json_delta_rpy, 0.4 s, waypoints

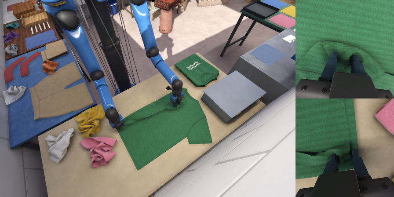R 509 -267 826, 0 0 -100, 1 -100 0, 36. L 596 210 826, 17 0 -99, 1 -100 0, 36. Base. Camera 948 -224 1792, -47 23 -85, 53 85 -6

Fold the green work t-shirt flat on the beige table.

{"right": {"position": {"x": 1.2, "y": -0.9, "z": 41.7}, "grip": 0.45}, "left": {"position": {"x": -1.3, "y": 3.5, "z": 48.4}, "rotation": {"roll": 0.2, "pitch": 1.0, "yaw": 0.0}, "grip": 0.45}, "base": {"forward": -0.1, "left": 0.1, "turn_left": 0.0}}
